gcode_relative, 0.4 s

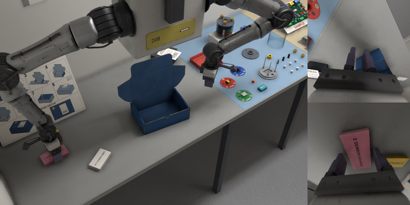R -49 -505 849, 0 0 -100, -100 -9 0, 73. L 26 259 968, 0 0 -100, 65 -76 0, 20. Base. Camera 1056 -610 2151, -62 34 -70, 50 87 -2

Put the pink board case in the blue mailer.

T1 G91 G1 X0.4 Y-0.1 Z-10.6
